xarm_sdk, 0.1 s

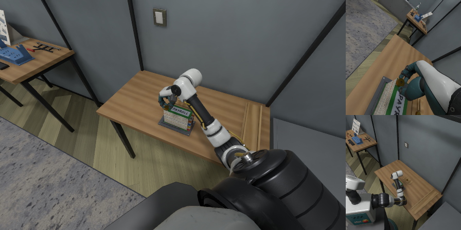R 492 -315 136, -1 0 -100, 91 42 -1, 16, tips 11 32 124, 24 65 126, 6 60 123, -10 43 56, -22 42 51. Base. Head -34 49. Camera 76 -59 660, 52 -36 -77, -56 -83 1
arm.set_servo_cartesian([492.5, -315.2, 135.9, -179.6, 0.0, 114.8])
arm.set_gripper_position(140)
arm.move_thumb(11.1, 31.7, 123.7)
arm.move_index(24.2, 65.2, 125.6)
arm.move_middle(5.6, 60.0, 123.4)
arm.move_ring(-9.8, 43.0, 55.9)
arm.move_little(-21.9, 41.6, 51.2)
base.move(0.0, 0.0, 0.0)
head.move(-34.3, 48.6)

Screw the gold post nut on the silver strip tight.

arm.set_servo_cartesian([492.3, -315.0, 136.2, -179.6, 0.0, 114.6])
arm.set_gripper_position(208)
arm.move_thumb(12.1, 27.7, 123.7)
arm.move_index(23.9, 68.4, 125.3)
arm.move_middle(5.2, 64.1, 123.3)
arm.move_ring(-9.9, 42.5, 56.0)
arm.move_little(-21.6, 41.6, 51.5)
base.move(0.1, 0.1, 0.0)
head.move(-34.2, 48.6)
